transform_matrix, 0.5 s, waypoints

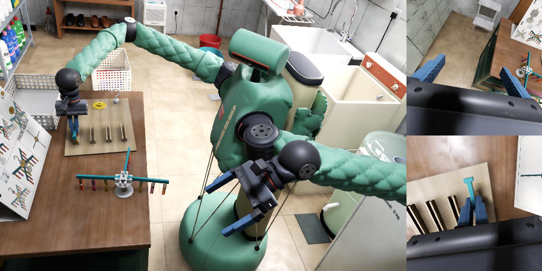R 763 2 922, -2 17 -99, 100 8 0, 7. L 361 643 1193, 78 7 -62, 11 -99 2, 110. Base. Camera 560 1081 1770, -23 -75 -62, -97 19 13
right matrix: -0.076 0.997 -0.017 0.763 0.982 0.078 0.170 0.002 0.170 -0.004 -0.985 0.922; gripper: 0.007
left matrix: 0.614 0.107 0.782 0.361 0.079 -0.994 0.074 0.643 0.786 0.017 -0.619 1.193; gripper: 0.110
base: 0.000 0.000 0.000

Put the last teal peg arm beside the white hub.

right matrix: -0.226 0.973 -0.039 0.753 0.959 0.229 0.169 0.018 0.173 0.001 -0.985 1.032; gripper: 0.000
left matrix: 0.613 0.107 0.782 0.361 0.080 -0.994 0.074 0.643 0.786 0.017 -0.618 1.193
